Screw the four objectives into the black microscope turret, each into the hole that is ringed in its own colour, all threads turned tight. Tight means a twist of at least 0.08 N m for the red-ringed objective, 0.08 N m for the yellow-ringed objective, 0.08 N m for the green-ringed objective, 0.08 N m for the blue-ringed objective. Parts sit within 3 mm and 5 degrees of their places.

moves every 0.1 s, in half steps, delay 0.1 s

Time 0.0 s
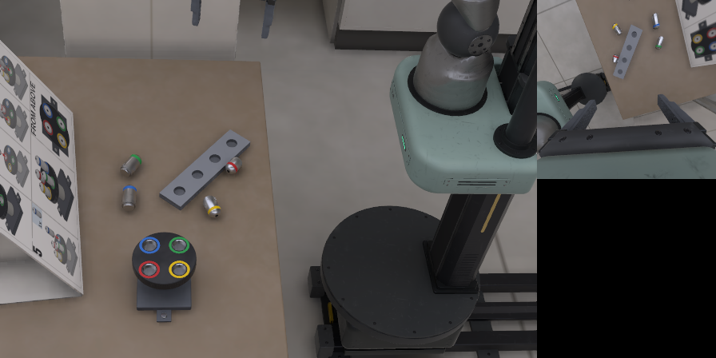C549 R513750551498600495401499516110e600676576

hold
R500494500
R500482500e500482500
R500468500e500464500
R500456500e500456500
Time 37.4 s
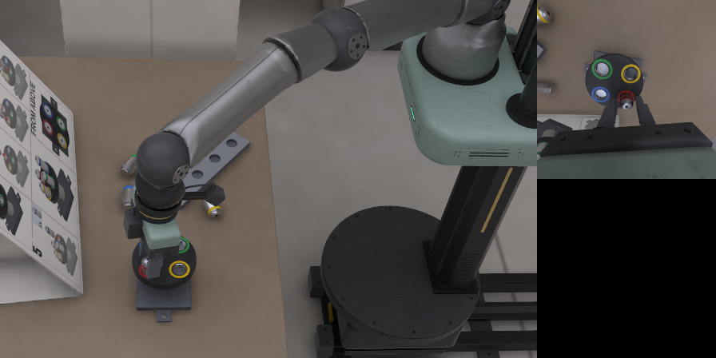C549 R485794456491599492553498415033e554729525

R500498500511384510500
R500502500511384510500
R499498502510384509500
R502500501510384508500
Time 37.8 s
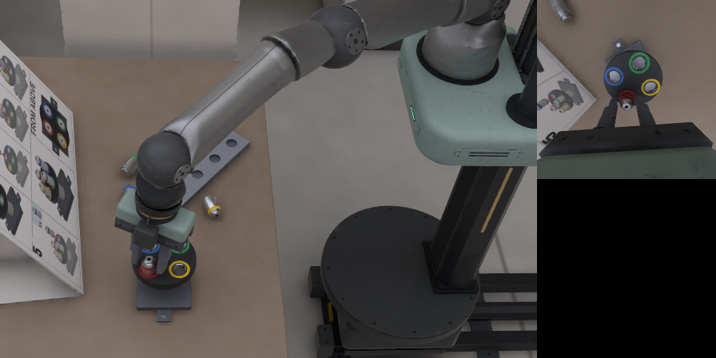C549 R485794456491599492599508488033e553729526

R500502500511384510500e492506506
R500500500511384510500
R498498499510384509500
R501500498510384509500
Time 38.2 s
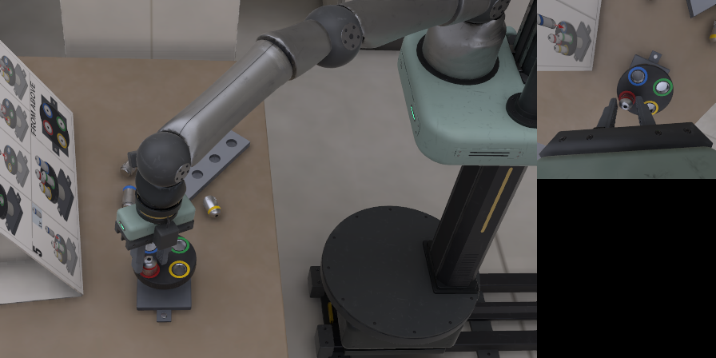C549 R485794456491599492571512569033e552731527

R500502500511384510500
R500500500511384510500
R501500498510384509500
R500500500510392509500
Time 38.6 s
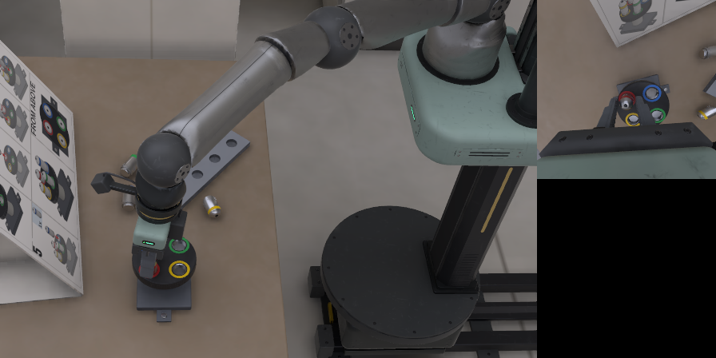C549 R485794456491599492490507599033e552731527

R500500500506432506500
hold
hold
hold
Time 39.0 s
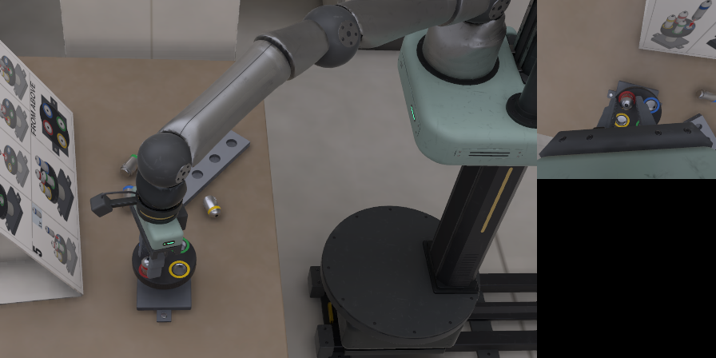C549 R485794456491599492461504592033e552731527

R499500502497528497481
R499500502494558494500
R500500500492584493500
R499500502490606492500
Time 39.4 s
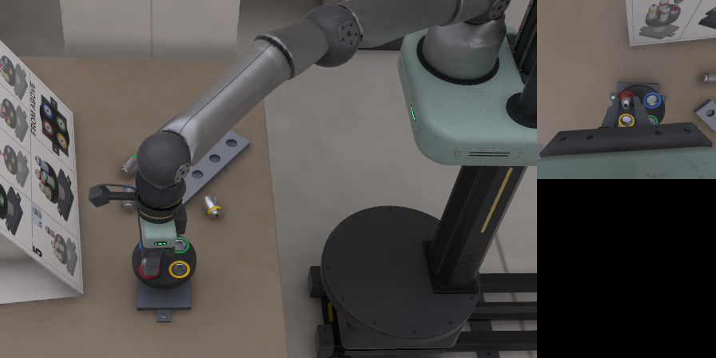C549 R485794456491599492499508600023e552730527

R499500502489616490500
R499500502489616490500
R499500502489616490500
R499500504488616492500e494494504
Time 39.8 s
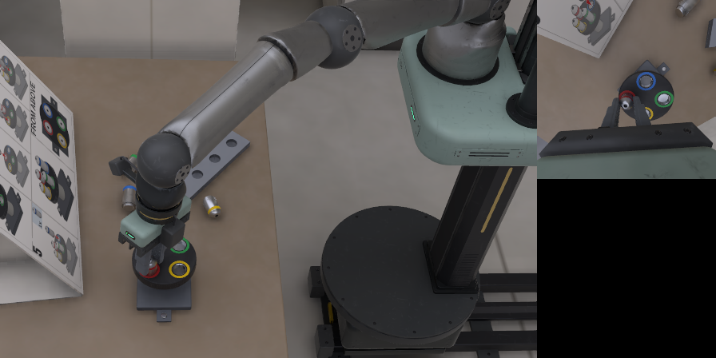C549 R485794456491599492577512563023e553730526

R499500504488618492500
R499500504489618490500
R499500504490616491500
R499500504490616491500
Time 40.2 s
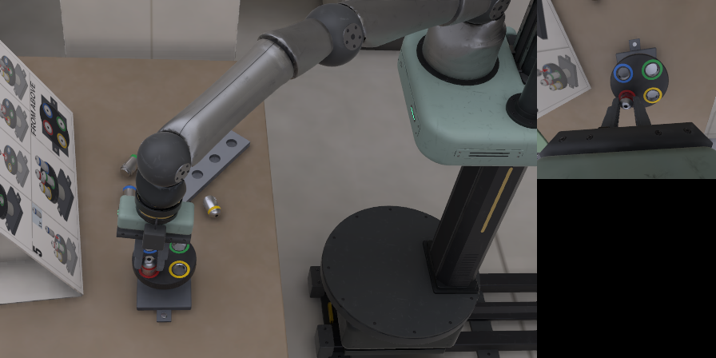C549 R485794456491599491598508479023e553729526

R499500504490618491500
R501500504491618489500
R499500502490616491500
R499500502489618490500
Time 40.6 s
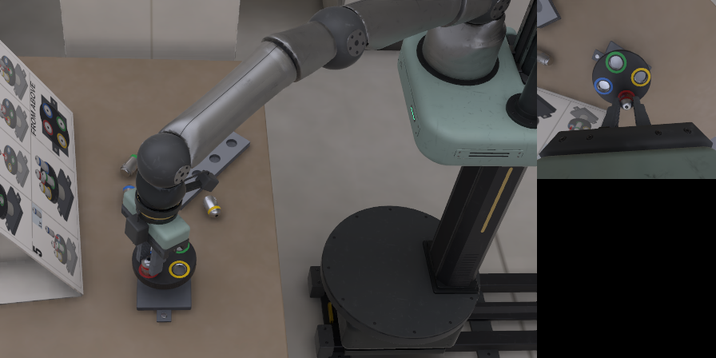C549 R485794456491599493546498411023e554730525

R499498502489618490500
R499498502489618490500
R497500501489618490500
R497500503489618490500
